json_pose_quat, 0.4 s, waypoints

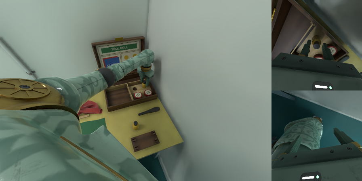R 186 -193 606, 0 0 -100, 0 -100 0, 110. L 578 370 845, 0 0 -100, -7 -100 0, 39. Base. Head 41 49. Camera 119 52 1389, 50 43 -75, 66 -75 0
{"right": {"position": [0.186, -0.193, 0.606], "rotation": [0.000, -1.000, 0.000, 0.000], "gripper": 0.110}, "left": {"position": [0.578, 0.370, 0.845], "rotation": [0.001, -0.999, 0.034, 0.000], "gripper": 0.039}, "base": [0.000, 0.000, 0.000], "head": [0.720, 0.850]}

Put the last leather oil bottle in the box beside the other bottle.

{"left": {"position": [0.545, 0.351, 0.880], "gripper": 0.042}, "base": [0.000, 0.000, -0.001]}
